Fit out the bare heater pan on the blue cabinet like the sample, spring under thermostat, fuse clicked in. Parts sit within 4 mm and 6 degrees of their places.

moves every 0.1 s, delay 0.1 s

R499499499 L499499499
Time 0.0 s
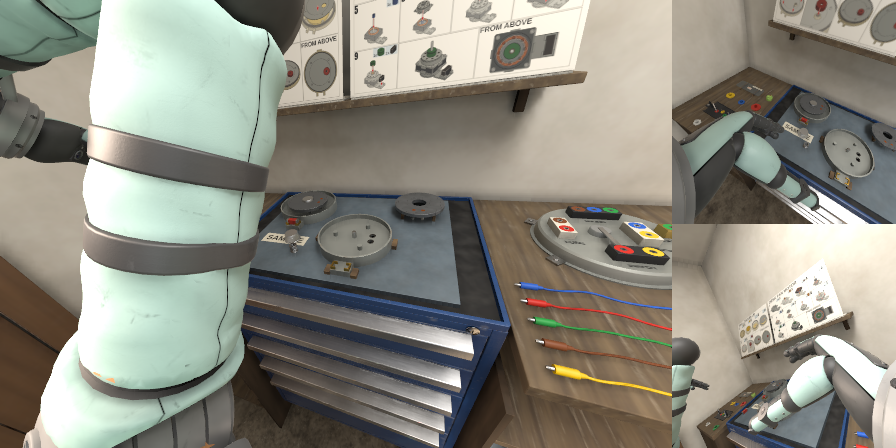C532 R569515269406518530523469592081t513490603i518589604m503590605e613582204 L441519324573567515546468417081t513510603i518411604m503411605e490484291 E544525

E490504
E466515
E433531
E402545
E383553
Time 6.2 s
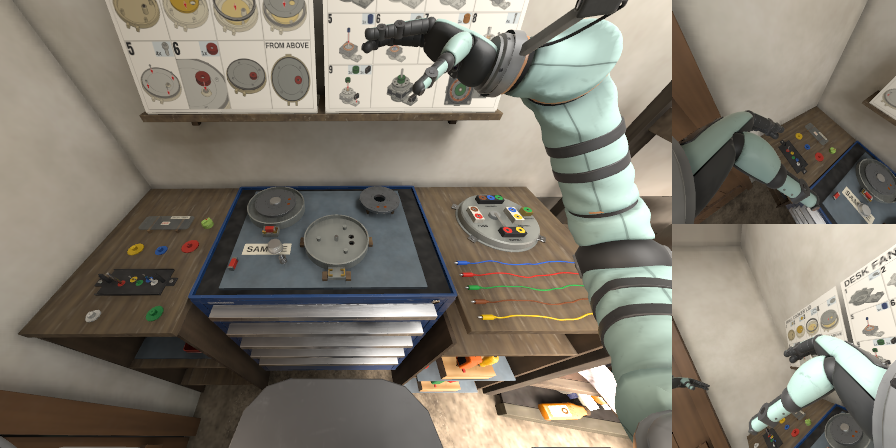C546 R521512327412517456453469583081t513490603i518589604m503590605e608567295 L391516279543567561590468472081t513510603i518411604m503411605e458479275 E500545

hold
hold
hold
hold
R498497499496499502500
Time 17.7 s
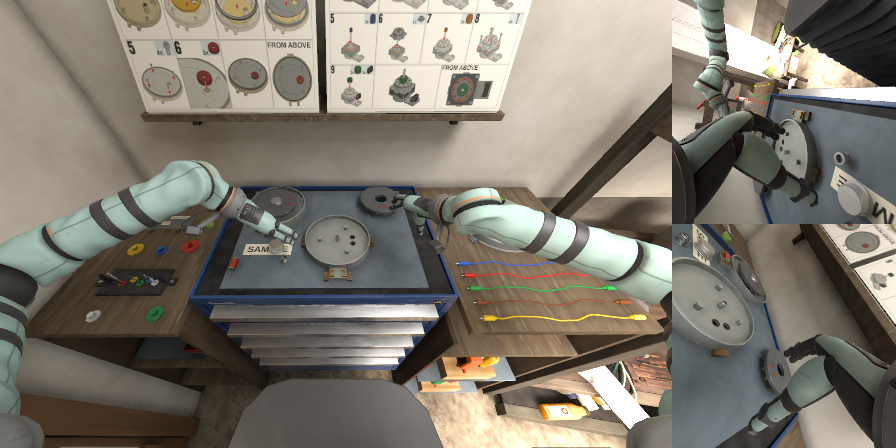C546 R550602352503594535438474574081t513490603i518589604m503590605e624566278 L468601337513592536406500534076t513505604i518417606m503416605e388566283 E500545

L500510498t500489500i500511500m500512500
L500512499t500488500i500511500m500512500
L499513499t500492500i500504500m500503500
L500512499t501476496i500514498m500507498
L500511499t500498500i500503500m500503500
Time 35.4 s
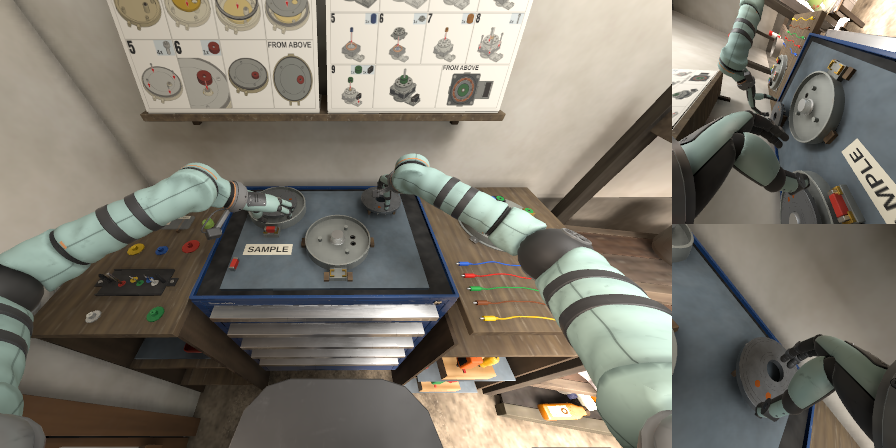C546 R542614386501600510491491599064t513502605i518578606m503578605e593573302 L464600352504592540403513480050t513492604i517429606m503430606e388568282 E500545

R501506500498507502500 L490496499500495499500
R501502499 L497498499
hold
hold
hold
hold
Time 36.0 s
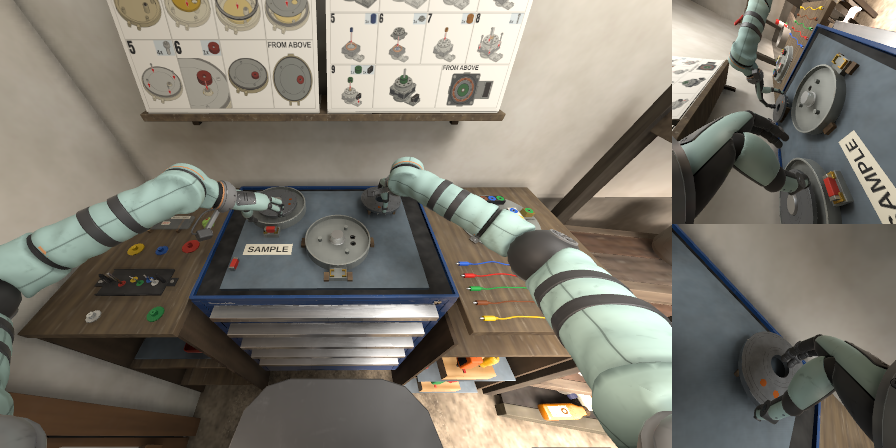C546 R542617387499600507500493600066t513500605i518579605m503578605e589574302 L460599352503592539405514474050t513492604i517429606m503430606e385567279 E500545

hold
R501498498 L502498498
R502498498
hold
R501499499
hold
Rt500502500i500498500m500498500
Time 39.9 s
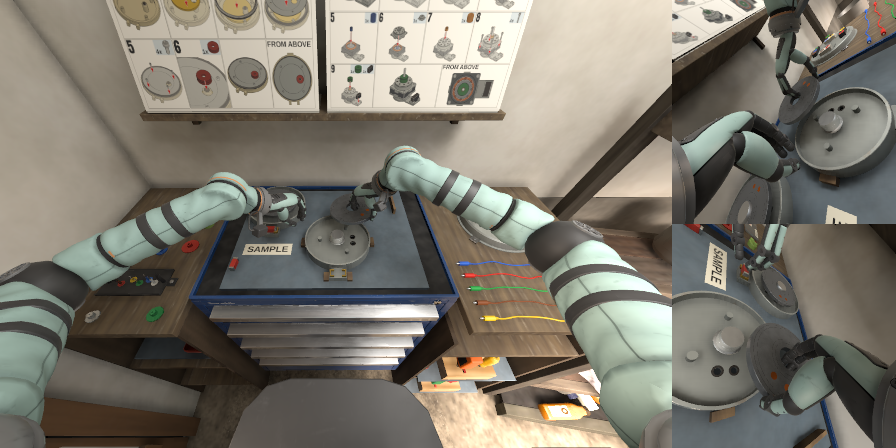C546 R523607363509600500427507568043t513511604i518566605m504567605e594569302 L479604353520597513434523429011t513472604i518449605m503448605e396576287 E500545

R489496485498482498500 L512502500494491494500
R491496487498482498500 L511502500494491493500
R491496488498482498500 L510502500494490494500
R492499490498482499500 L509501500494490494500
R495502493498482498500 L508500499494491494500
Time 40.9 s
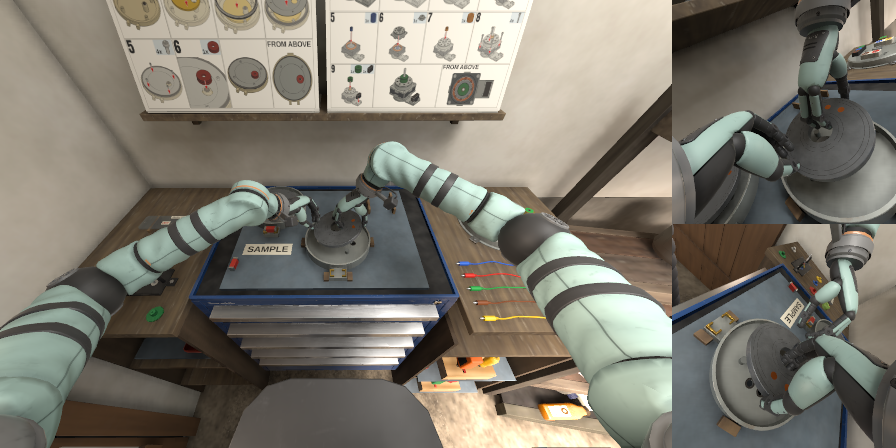C546 R515609354518598500402517504043t513511605i518566605m504567605e584569306 L489607354539592500466515407012t513473605i518449605m503448605e404583290 E500545

R500498498500499500500
hold
hold
R500501499499501502500 L501504498
R499504500498501502500t501521496i500486497m499492499 L501511499
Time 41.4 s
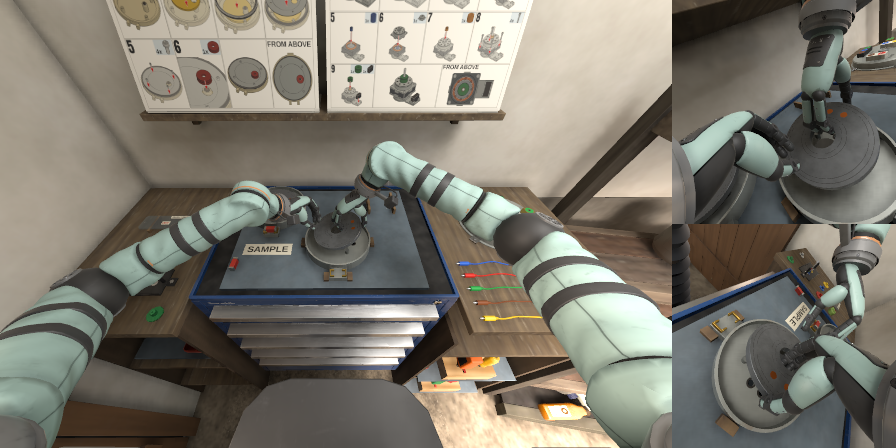C546 R515610354518598500402518500043t514511605i518566605m504567605e582569306 L490607354541591500469514406012t513473605i518449605m503448605e405584290 E500545

R499506500t501520497m499493499 L500514499
R500507499499500501500t501519497i500487498 L500513498
R501506498 L501511498
R502504498t501518497i500488498 L501509498
L501507498
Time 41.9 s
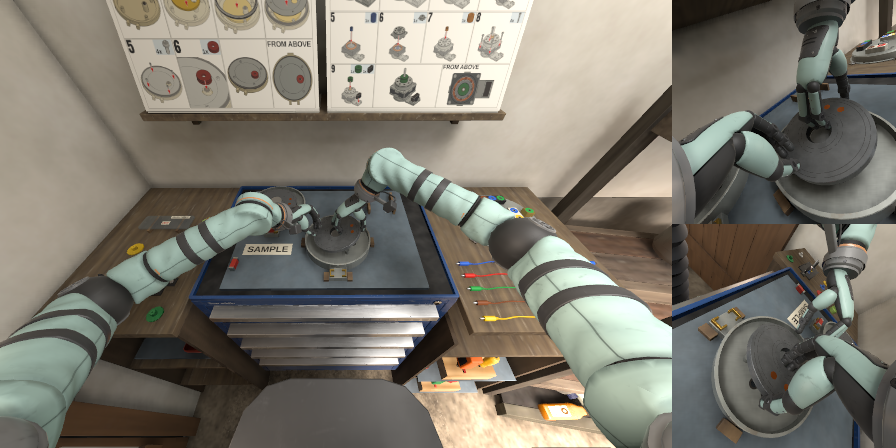C546 R515615354517599498401517500044t514511605i517566605m504567605e581571306 L490615354541591500469514406012t513473605i518449605m503448605e406588288 E500545

L500506499
R501498499 L500506499
Rt501517497 L500504499
R498499499 L500504498
R497499499
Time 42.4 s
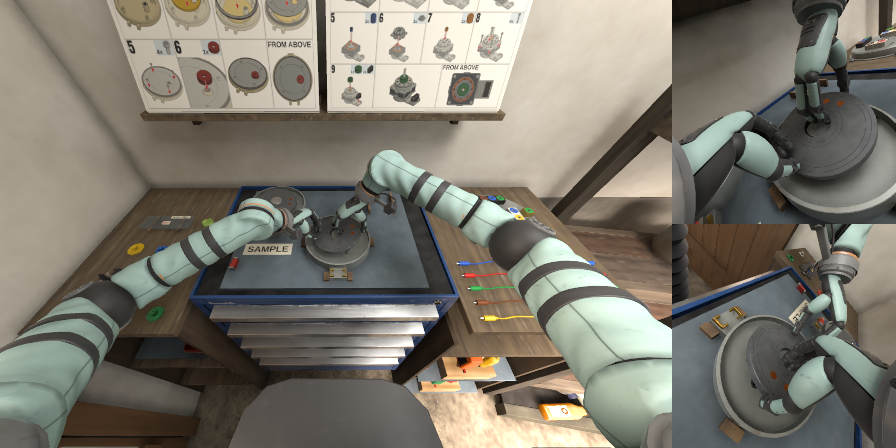C546 R515615354516599498401516500044t514511605i517566605m503567605e582572306 L490618354541591500469514406011t513472604i518449605m504448605e406589287 E500545

R497499499 L501503499
Ri500490498m500496499 Lt499501500
Lt499501500
hold
R498499499t500515499i500494500m500498500 Lt499501500
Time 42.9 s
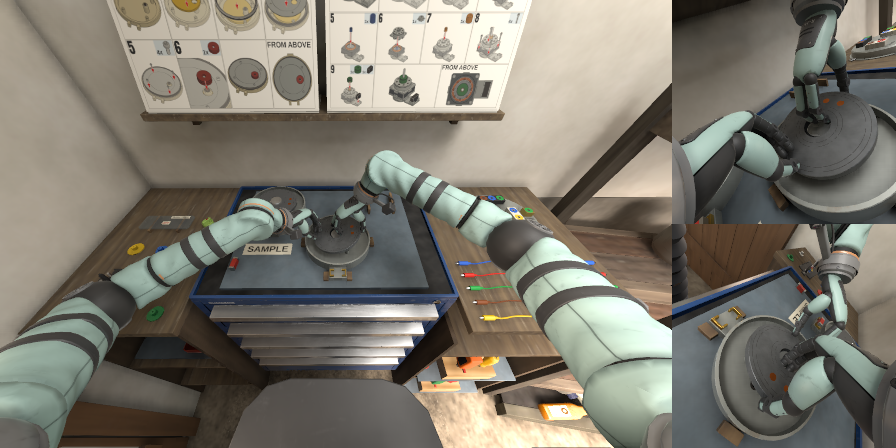C546 R514616355516599498401516500044t513508604i517564605m504565605e580572306 L490618354541591500469514406011t513473604i518449605m503449605e406589287 E500545

R497499499t500505500i500498500m500499500 Lm500500501
R496500499t500499500i500501500m500501500
L501503499
hold
Rt500504500i501500500m500500501 Lt499501501m500499502
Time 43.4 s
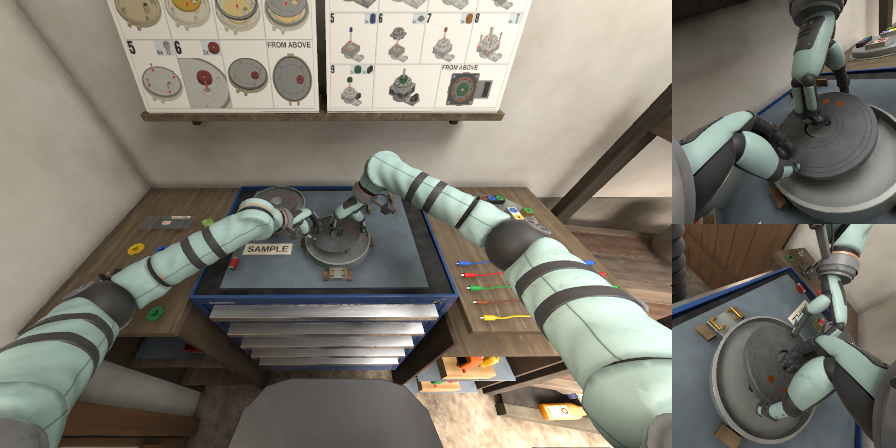C546 R513616355516599498401516500048t513504604i517564605m504565605e580572307 L490618355541591500469514406012t513473604i518449605m503449605e406589287 E500545

Rt500512500i500495500m500498500
Rt500520499i500490499m500495499 Lm500498502
R500500499500500501500t501524498i500488498m500495499
R500499499500500503500t500520498i500492498m500497499
R499499499500500505500t500515499i500495499m500499500
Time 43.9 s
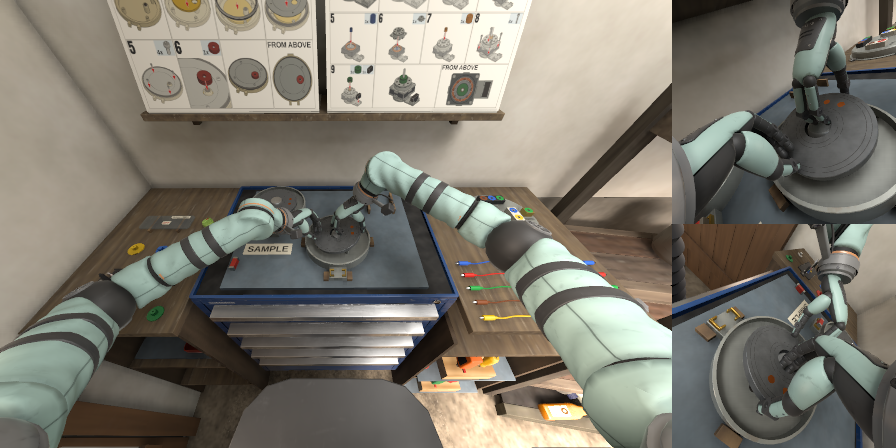C546 R514616355515599498401515500044t513505605i517561605m504562605e580572306 L490618355541591500469514406011t513473605i518449605m504449605e406589288 E500545

R500500499500500506500t500511500i500497500 Lt499501500
R500500499500500508500t500509500i500498500m499500500 L502504499m500497502
R500500499500500509500t500507500i500499500m500501500
R501500499500500509500t500507500 L502503498
R502500499500499510500t500508500 Lm500496502
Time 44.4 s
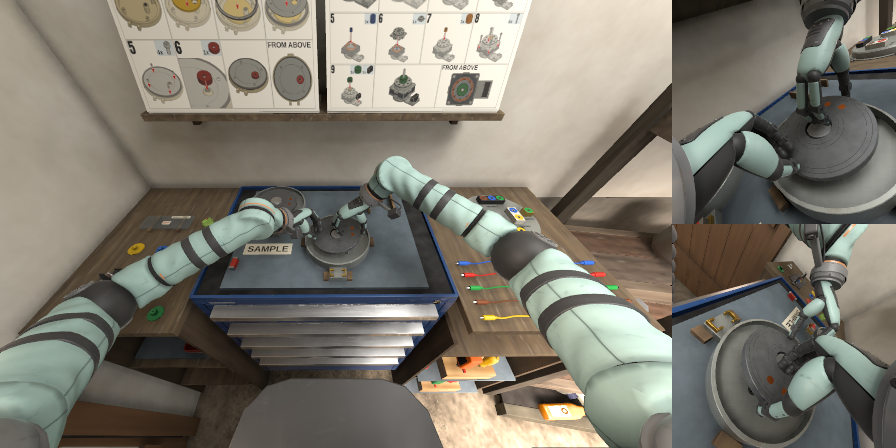C546 R514616355500600498400500501046t513504604i517562605m504564605e584577303 L490618355541591500469514406011t512473605i518449605m504449605e406589288 E500545

R502501499500499511500t500511500i500497499m500499500 L502504499t500501500
R503501499500500511500t500513500i500496499m500498500 L502504499
R503501499500500511500 Lm499496501
R502501499500500510500t500510500i500499500 L502504499
R501502500499500510500t500507500i500501501m500501500
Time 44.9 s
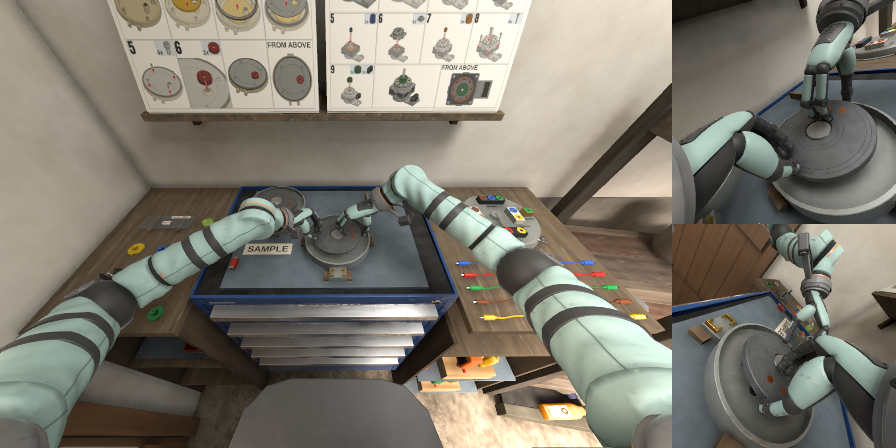C546 R515617355480598498402480500041t513507605i517559604m504562605e587584299 L490618355541591500469514406012t512473604i518449605m503448605e406589288 E500545

R501502500499500510500t500505500i500509501m500505501 L501503499m500496502
R501501499500500509500m500505500
R502501499500500508500t500506499m500504500
R501501499500500508500t500507499
R501501499500500506500t500508499
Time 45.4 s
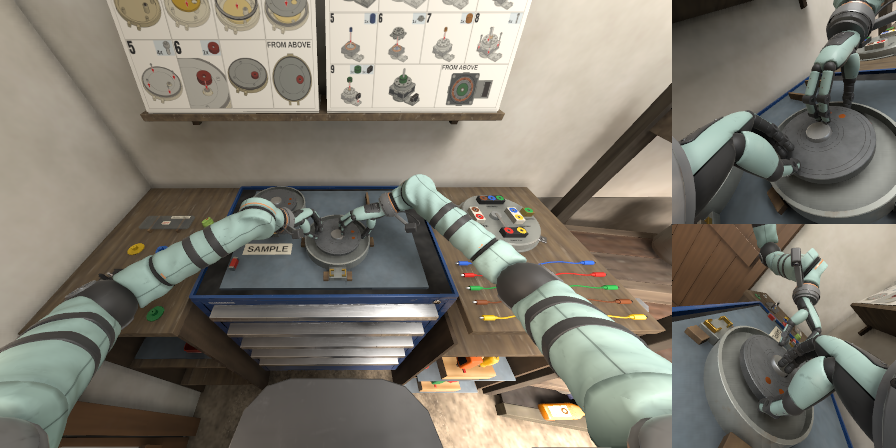C546 R516618355466594497406466501047t513508605i517567605m504567605e588588296 L491618355541591500469514406012t513472604i518449605m503447605e406589288 E500545

R500500499500500505500 Lm500498501
R500500499t500508500
R499500499500500502500 L501503499m500499501
Rt500508500
Lt499502500
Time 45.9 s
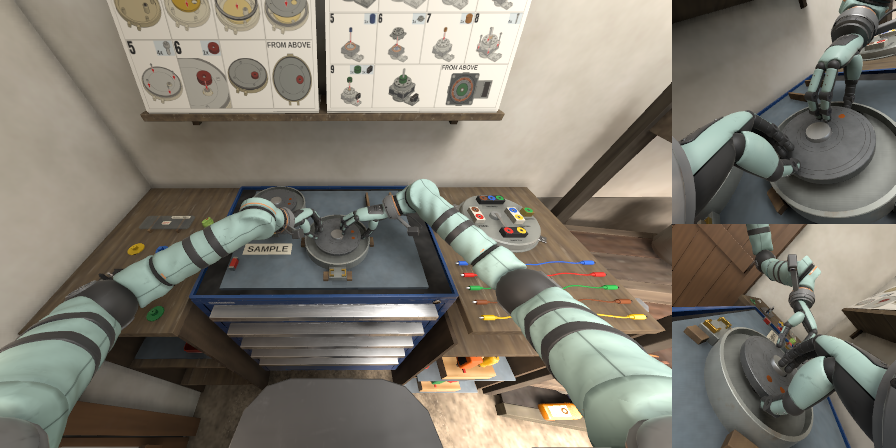C546 R517619355459591498409459501045t513510604i517568605m504567605e588591294 L491618355541591500469514406012t513472604i518449605m503447605e406589288 E500545

Lt499503501m500500502
Rt500504500i500503500m500503500
R499499498t499501500i500505500m500505500
R502498498500499500500t499500500 L499502498m500499501
R504494499 L499496498
R506489499t500498500 L499488499
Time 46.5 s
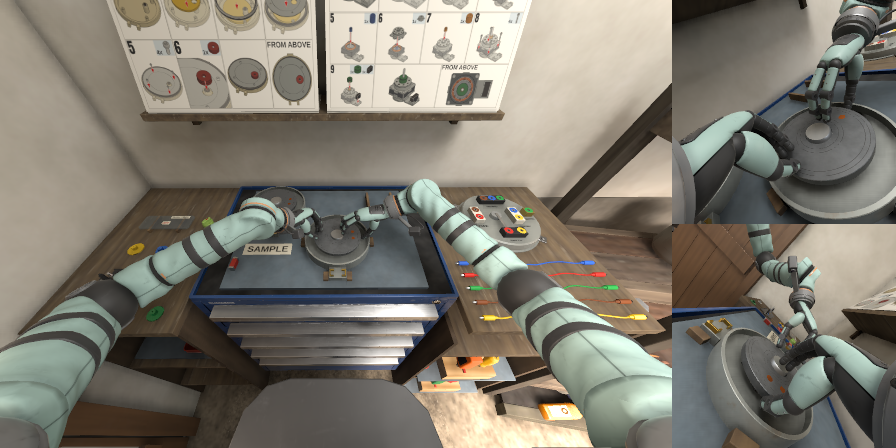C546 R517618354459591497409459500049t512510604i517572605m504572605e589591294 L491617354541591500469514406013t513474605i518449605m504448606e407589288 E500545

R508483499t500496500 L500480499t500500499m500500499
R508478498 L500477498t500498499m500501499
R507480498 L500481498m500501499
R505486499 L500486498t500499500
R503492499 L500493499
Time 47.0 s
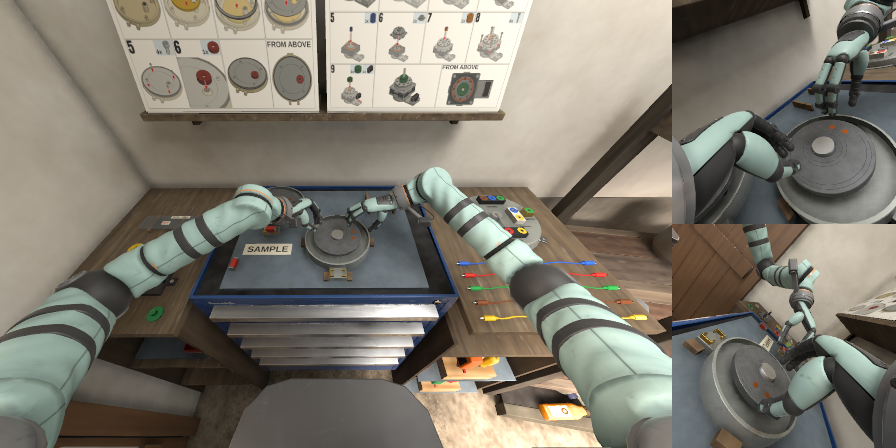C546 R521609354459591497409459500053t512507604i517572605m504572605e593587294 L491608354541591500469514406012t512473604i518449605m504448606e405585290 E500545

hold
hold
Rt501499500 L500498499
hold
hold
Lt500501500i500498501
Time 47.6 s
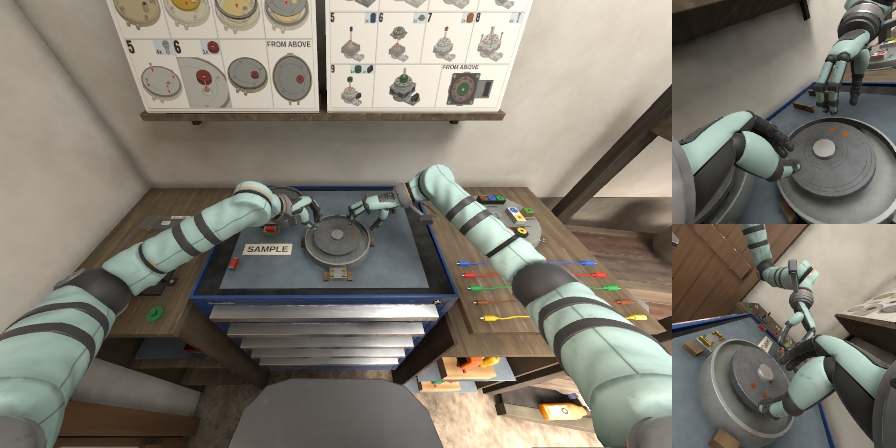C546 R522608354459591497409459500054t513506604i517572605m504572605e594586294 L491607354541591500469514406012t512473604i518449605m504448605e405584290 E500545

Lt500509502i500488503m500506495
Lt500522502i498475502m501516479
Lt500531499i496469498m501515467
Lt501529497i496475496m501508468
Lm501500479
Lt500509498m500499489
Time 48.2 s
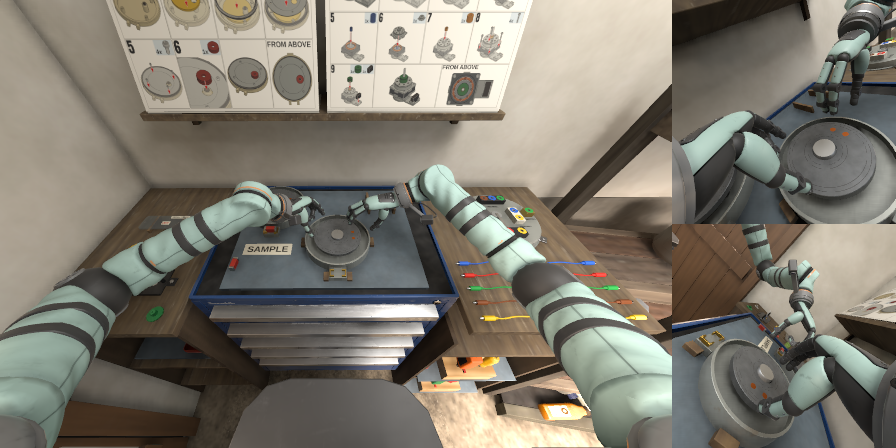C546 R522608354459591497409459500054t513506604i517572605m504572605e594586294 L491607354541591500469514406048t512502605i514417606m505465573e405584290 E500545

Li499498499m500499495
Lm500500498
R504497499502501499500 L495499497500499501500t500495501i500509501
R512496500504502498500 L487499494500499503500t500489501i500515501
R521494500507502496500 L477499490500498507500t500488501i500514501
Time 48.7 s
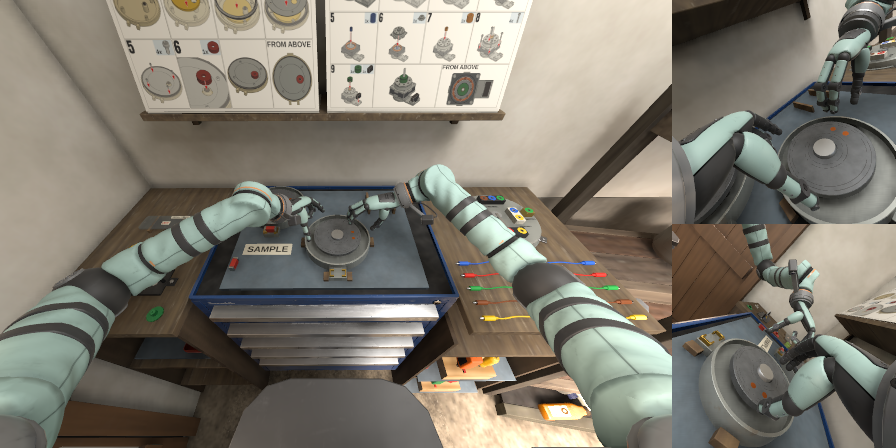C546 R523608354460592499408460500054t513506604i517572605m504572605e594586294 L490608354540592500469514406058t513509604i513414604m505463562e405584290 E500545

R530493500511503494500 L467499487500495511500t500489500i500506500
R535491500513504493500 L461498484500494513500t500494501i500507501
R537491500514504492500 L458498483500494513500t500480499i501521498m500500498
R534492501513503492500 L456499483500495514500t500498500i500503500m501500500
R528494501510503494500 L455500483499495514500i500494500m500500501
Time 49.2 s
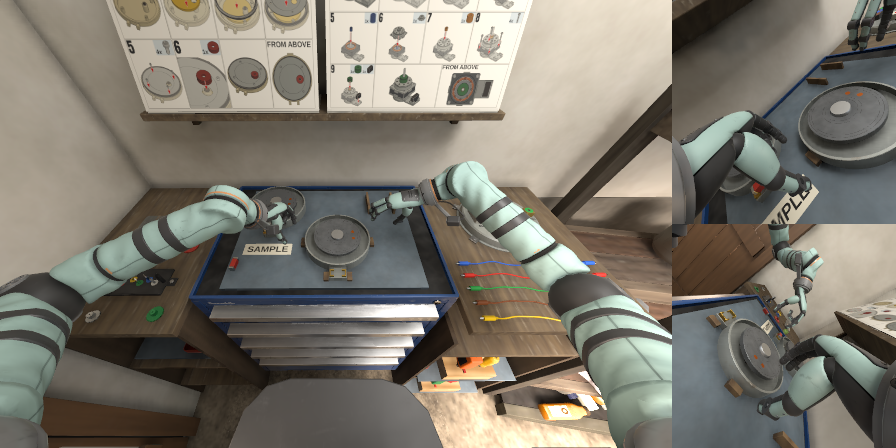C546 R539605356471594520404471499054t513506604i517572605m504572605e607585287 L471608347522598503475509404031t513492605i513434606m505463562e393578283 E500545

R522495501507502496500 L455500484499494514500m500500501
R515496500505501497500 L455500484500494514500
R508497499504501498500 L457501484500494514500
R503498499 L461502485499494514500
L468508488499494514500
